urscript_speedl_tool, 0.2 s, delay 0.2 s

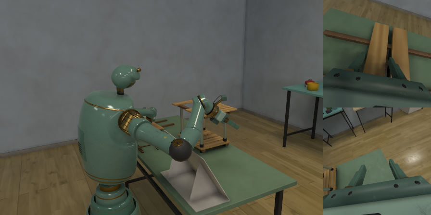R 332 463 1266, 78 60 17, 22 -1 -98, 66. L -175 788 2249, -34 69 64, 89 1 46, 66. Base. Camera 828, -1 28 96, 100 4 0

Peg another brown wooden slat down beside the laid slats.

speedl(in_tool([0.000, 0.000, 0.000, 0.00, 0.00, 0.00]), a=5) # right
rq_move(102) # right
speedl(in_tool([0.000, -0.001, 0.006, 0.00, 0.00, 0.00]), a=5) # left
rq_move(102) # left
set_base([0.000, 0.000, 0.00])
